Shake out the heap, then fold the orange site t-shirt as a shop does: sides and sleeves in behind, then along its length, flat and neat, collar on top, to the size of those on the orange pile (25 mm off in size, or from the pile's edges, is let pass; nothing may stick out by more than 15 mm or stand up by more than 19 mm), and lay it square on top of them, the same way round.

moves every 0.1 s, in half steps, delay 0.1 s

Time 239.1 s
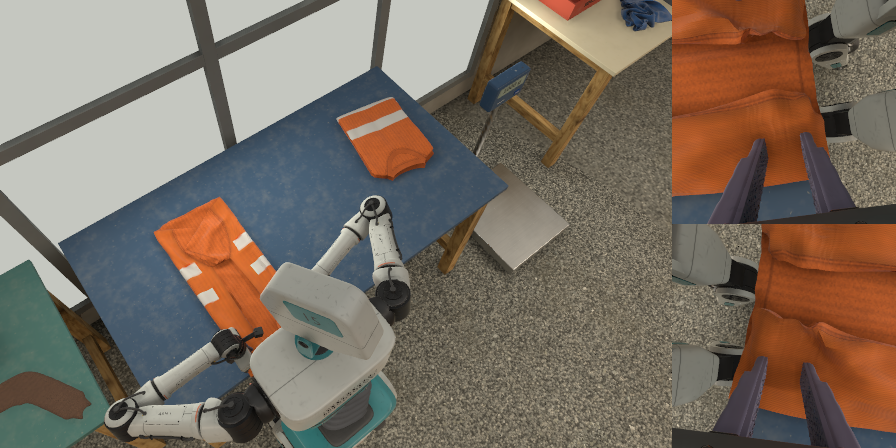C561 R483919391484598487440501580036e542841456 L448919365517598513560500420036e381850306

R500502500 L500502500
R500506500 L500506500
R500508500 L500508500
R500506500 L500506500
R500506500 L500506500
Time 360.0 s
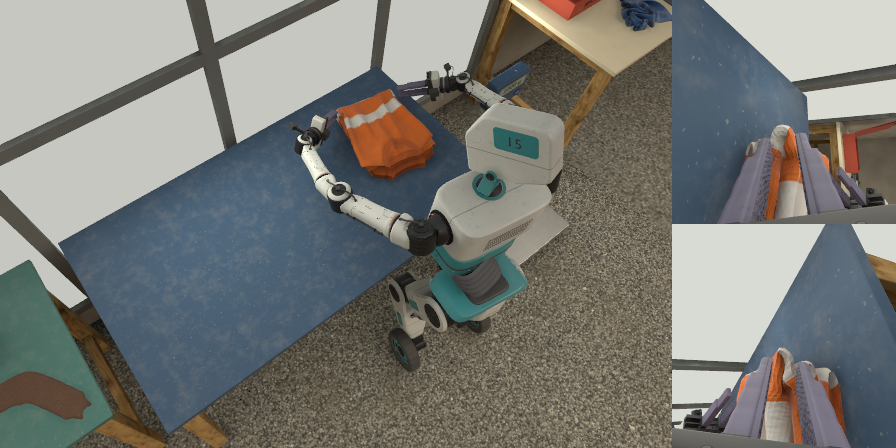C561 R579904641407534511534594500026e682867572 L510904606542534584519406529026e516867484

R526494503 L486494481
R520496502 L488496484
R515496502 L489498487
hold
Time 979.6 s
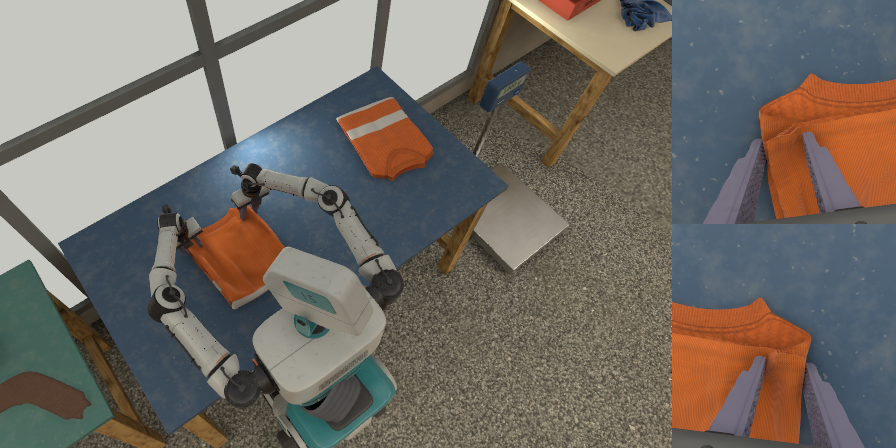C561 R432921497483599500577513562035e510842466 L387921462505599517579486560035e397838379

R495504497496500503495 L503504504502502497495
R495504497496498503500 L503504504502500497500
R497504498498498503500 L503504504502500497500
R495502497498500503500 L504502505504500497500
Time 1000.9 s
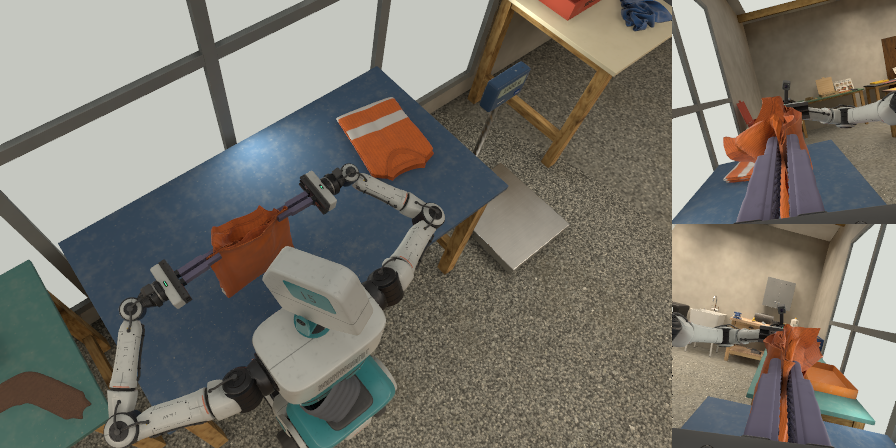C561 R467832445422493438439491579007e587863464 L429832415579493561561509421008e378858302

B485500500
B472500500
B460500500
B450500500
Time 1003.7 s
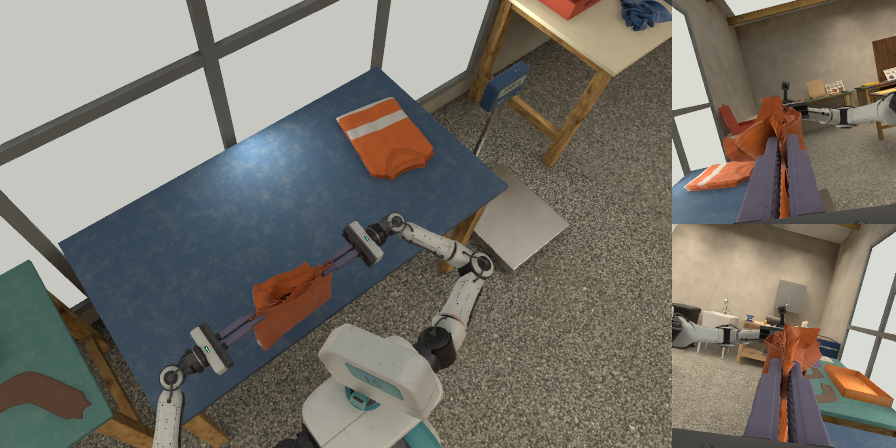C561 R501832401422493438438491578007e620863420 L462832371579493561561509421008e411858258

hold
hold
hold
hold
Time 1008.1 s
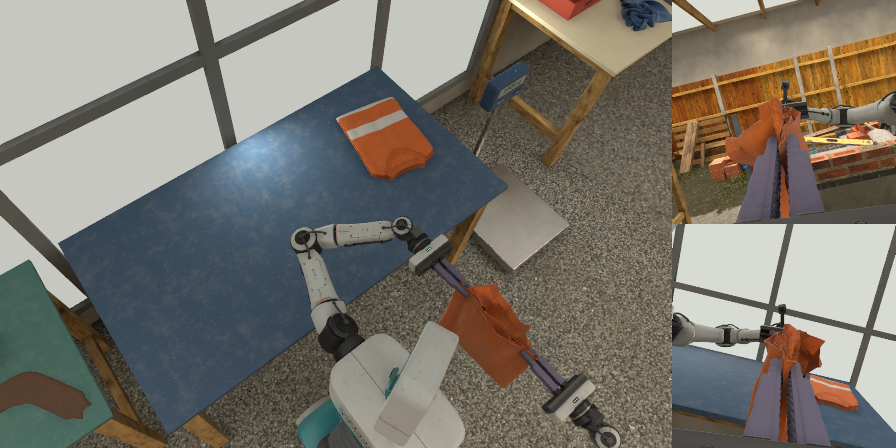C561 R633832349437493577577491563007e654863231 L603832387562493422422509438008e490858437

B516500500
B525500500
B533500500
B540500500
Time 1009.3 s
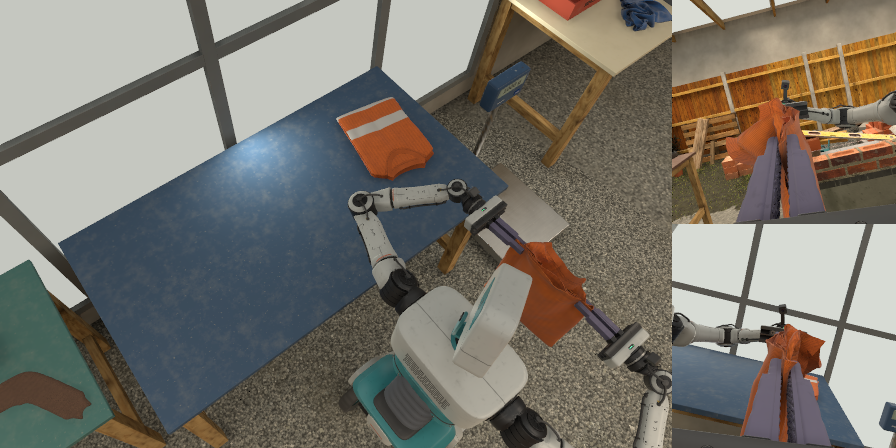C561 R683832387437493577577491563007e703863269 L653832425561493421422509438008e540858475

B568500500
B566500499
B563499499
B560499500
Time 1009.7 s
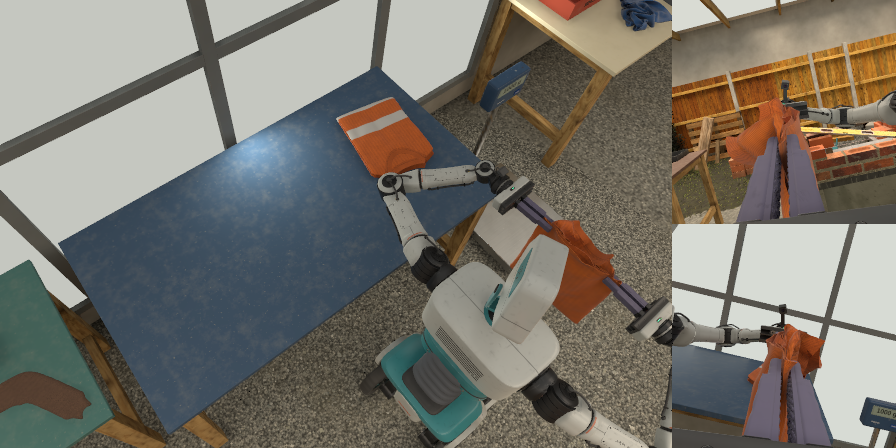C561 R707832405437493577578491562007e727863286 L677832443561493421422509438008e563858493

B555500500
B549501500
B542500500
B535500500
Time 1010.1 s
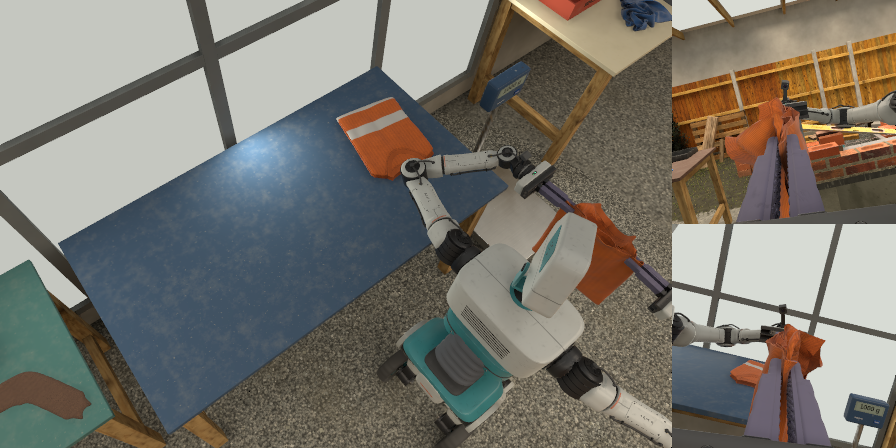C561 R724832419437493577577491563007e744863300 L694832457561493421422509438008e581858507

B527500499
R498498499500502500500 B519500499
B511500500
B504500501
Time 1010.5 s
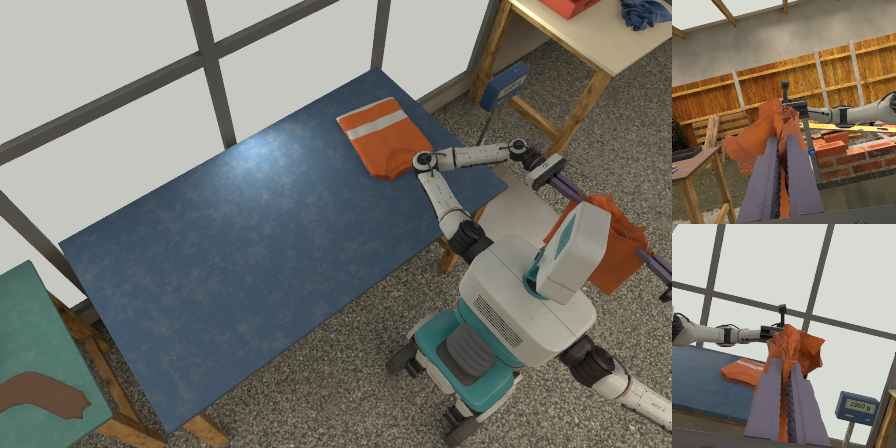C561 R732832424437493578578491562007e751863305 L702832462561493421422509438008e588858513

B501500505
B503500512
B505500520
R501502503 L501500503 B507500527
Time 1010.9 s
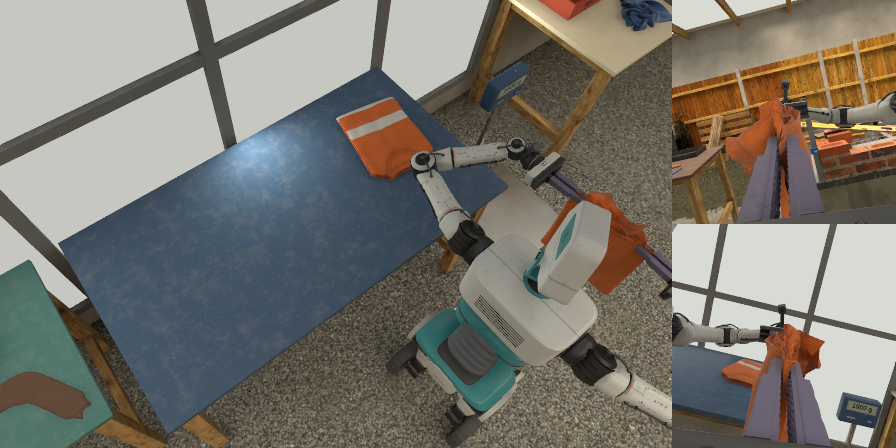C561 R731831428435493576576491565007e755863310 L700832465564493423424509436008e585858511

R499500502 B509500534
B511500540
B513501546
B514501552
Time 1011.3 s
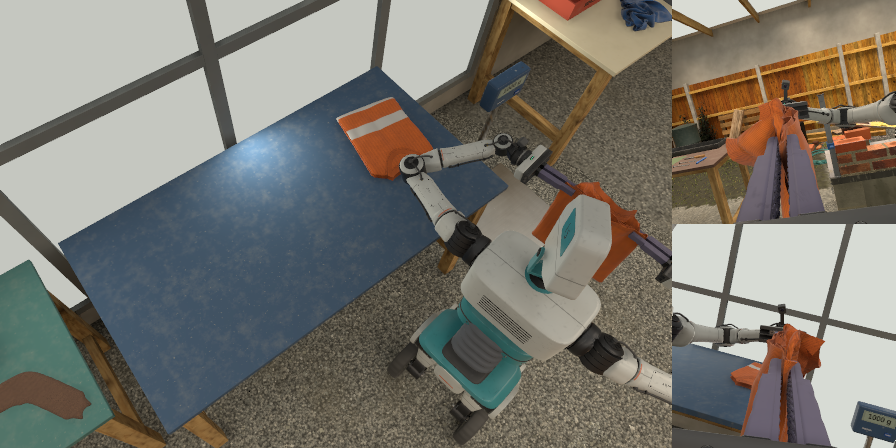C561 R729832442426493567568491573007e766863327 L693832475573493432432509427008e573858507

R499500502 L497500501 B515501558
B516501563
B518501567
B519501571
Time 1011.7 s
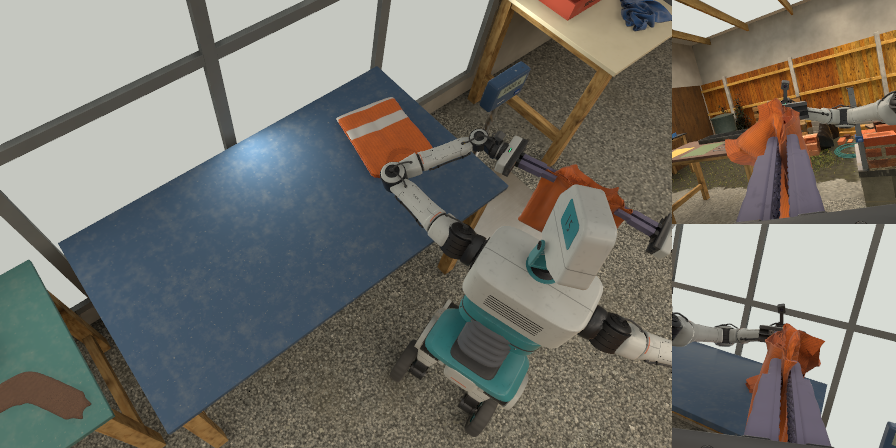C561 R721832463415493552553491585007e780863358 L680832488584493447447509416008e556858497

B520501575
B520501578
R498500499500498500500 L499500502 B521502580
B521502581
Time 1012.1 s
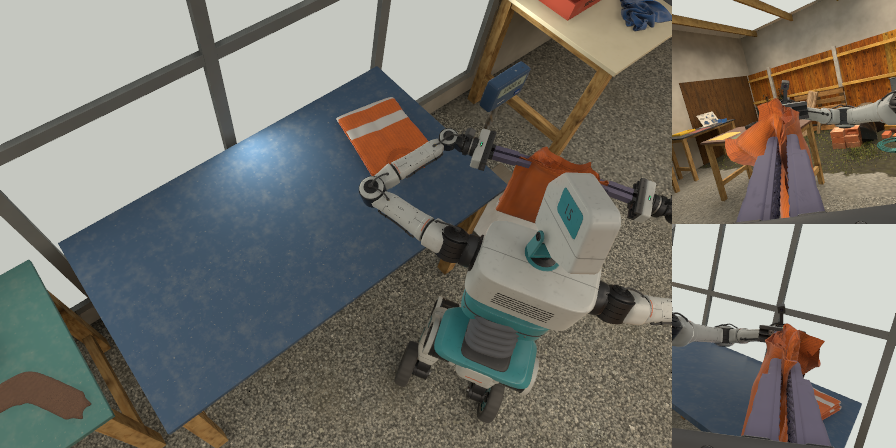C561 R706832486405493530531491595007e789863398 L660832501594493468469509405008e538858481

B521502582
R500498500 B521501582
B522501582
B522502582
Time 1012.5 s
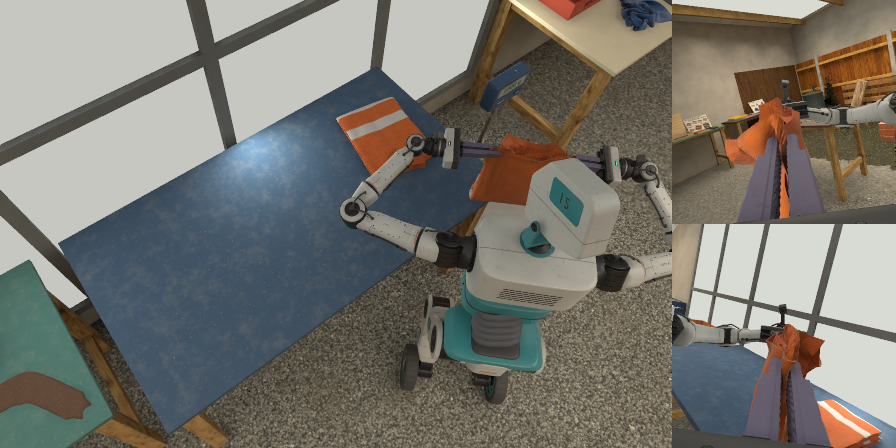C561 R685831507400493505505491599007e787863442 L637832510599493493493509401008e524858459

B521502580
R498500499 B520502578
B519501575
B519501572
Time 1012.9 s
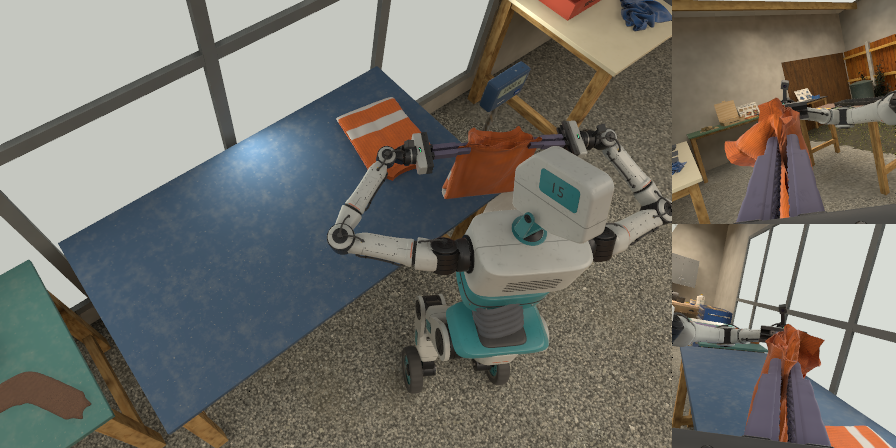C561 R661832521402493481481491598007e775863483 L613832512598493517517509402008e515858436

B518501568
B517501563
B515501558
B513501553
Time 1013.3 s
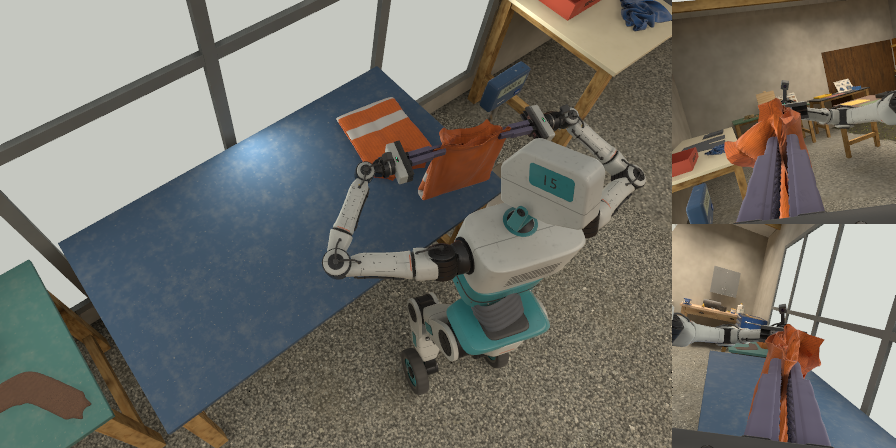C561 R639832528408493462463491592007e758863513 L594832510593493536536509407007e513858416

B512501547
B511500541
R502500501 L502500501 B509500535
B507500528
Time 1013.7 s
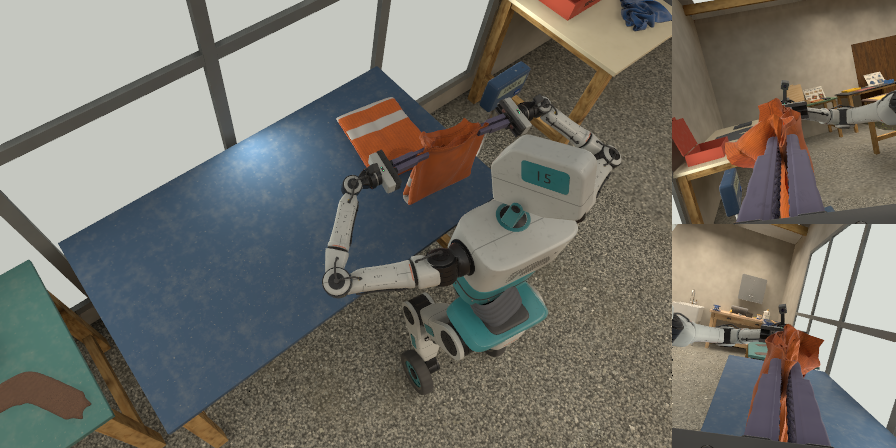C561 R624832530413493450451491587007e744863530 L581832506588493548548509413007e514858402

R503498499 B506500521
B504500514
L502500501
R503500499
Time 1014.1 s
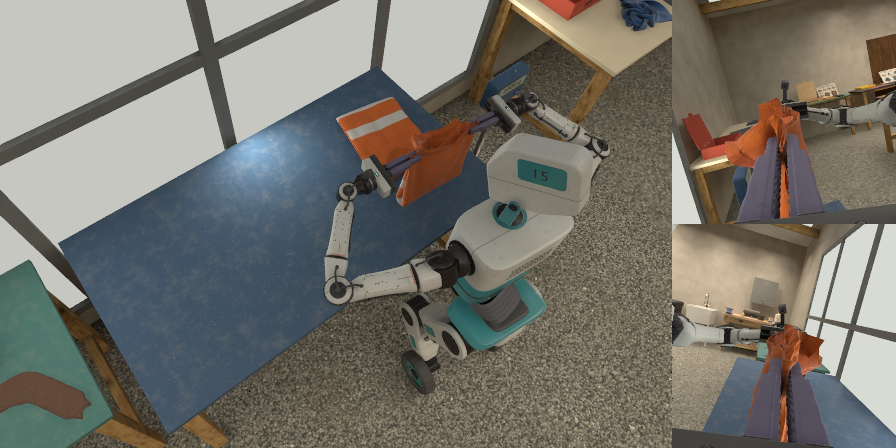C561 R618832530416493447447491584007e739863536 L577832504585493552552509415007e514858398

hold
hold
hold
hold
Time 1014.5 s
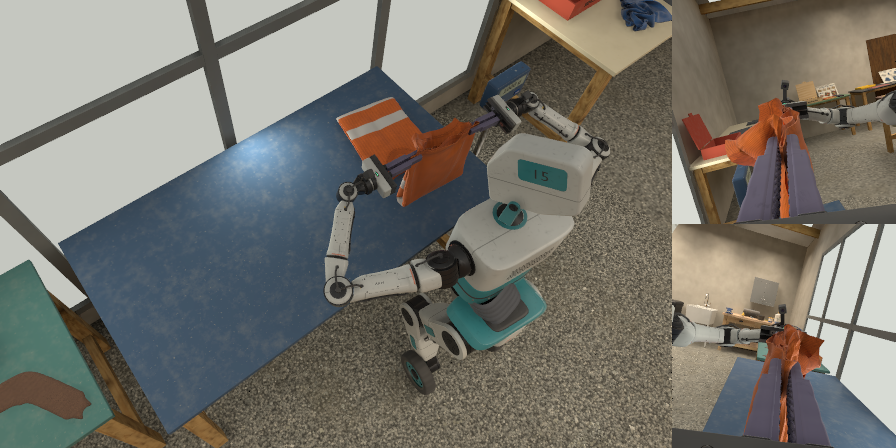C561 R619832530416493447447491585007e739863535 L578832504586493551552509415007e514858398

hold
hold
hold
hold
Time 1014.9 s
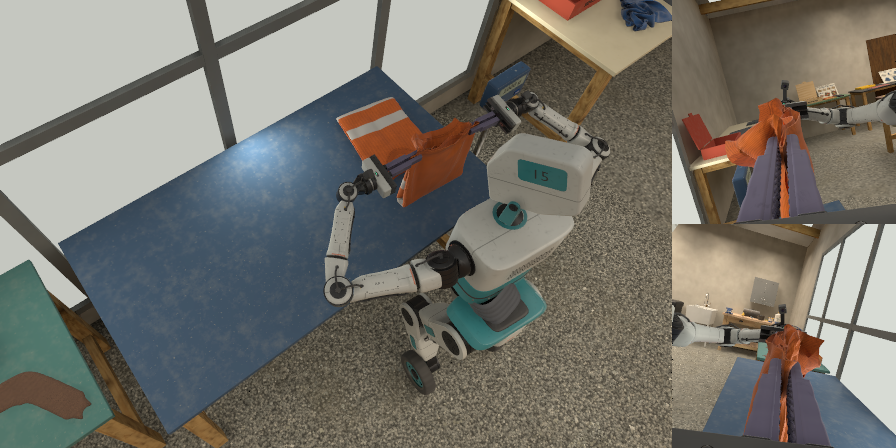C561 R619832530416493447447491585007e739863535 L578832504586493551552509415007e514858398

hold
hold
hold
hold
hold
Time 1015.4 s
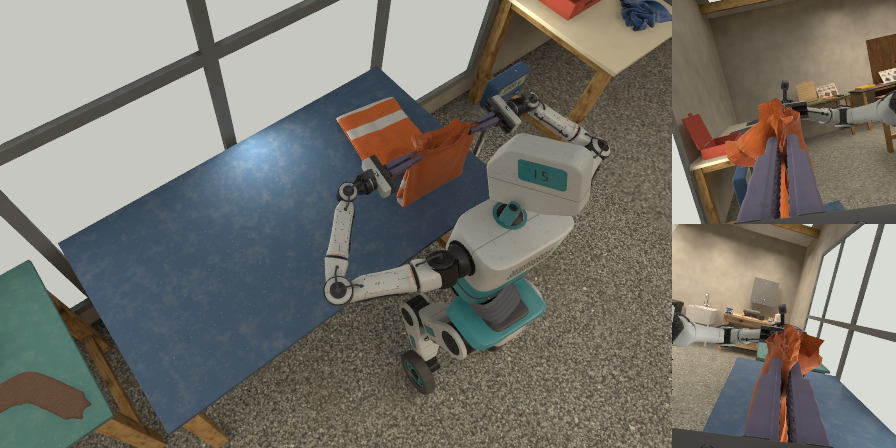C561 R619832530416493447447491585007e739863535 L578832504586493551552509415007e514858398

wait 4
B501500500
B509500498
B524500494
B539500490
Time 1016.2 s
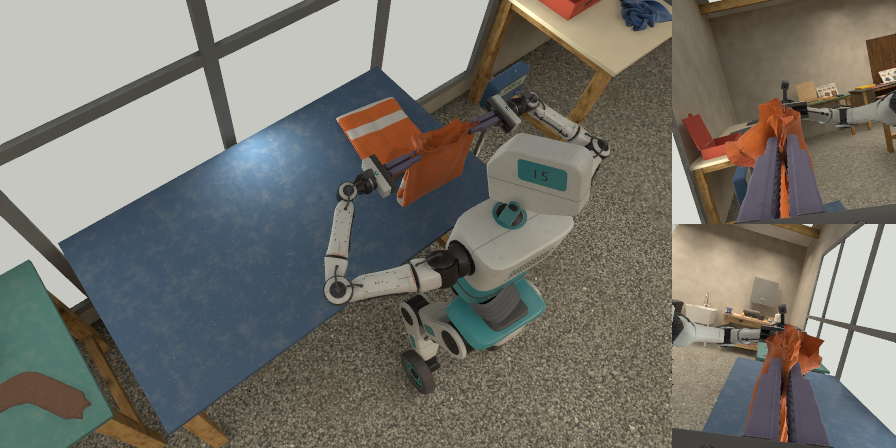C561 R618831532415493447448491585007e738863539 L577831506586493551552509415007e512858403

B547499489
B545499490
B534500492
B518500495
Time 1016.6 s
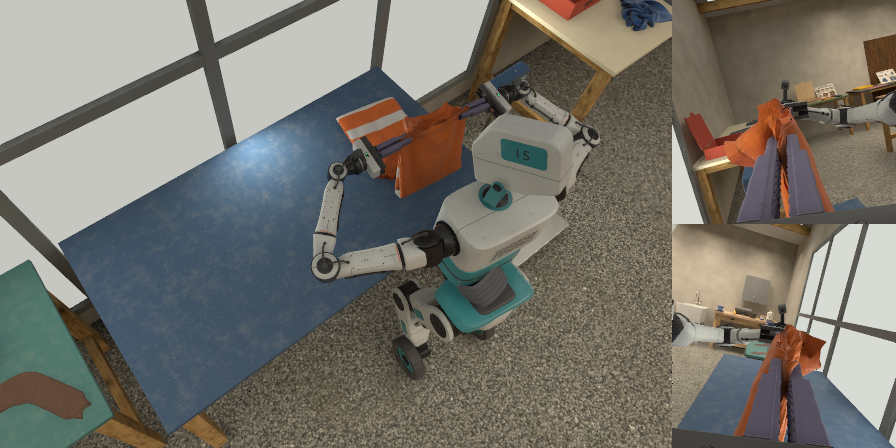C561 R612832550414493450450491586007e732863552 L569832526587493548549508413007e502858423

hold
hold
hold
hold
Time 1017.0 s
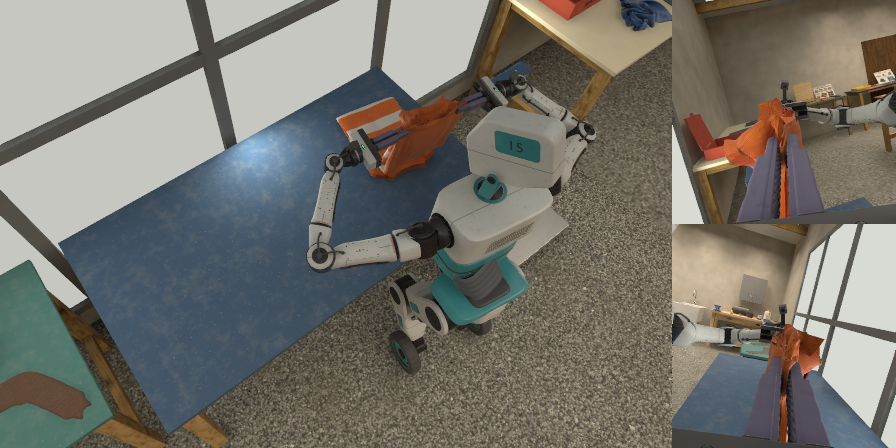C561 R611831552414493450451491587007e731863553 L569832528588493548548509413007e501858425

hold
hold
hold
hold
